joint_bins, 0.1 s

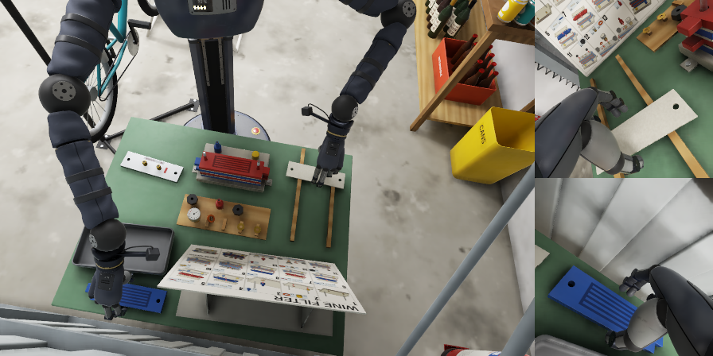R joints 73 25 -112 37 68 -34 59, 735 -341 829, 0 0 -100, 93 -38 0, 63, tips 15 8 125, 24 85 125, 7 86 125, -10 40 66, -21 39 59. L joints 42 65 -74 109 40 -36 35, 478 261 841, 0 0 -100, -91 42 0, 69, tips 15 -4 124, 23 -89 125, 6 -89 125, -10 -40 66, -21 -39 59. Torso joints 765. Camera 892 -66 1751, -41 16 -90, 21 97 8

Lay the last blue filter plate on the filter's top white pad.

128 128 128 128 128 128 128 168 128 128 128 128 128 128 128 128 128 128 128 128 128 128 128 127 127 128 127 127 129 128 174 128 125 128 128 129 128 128 129 128 128 128 128 128 128 128 128
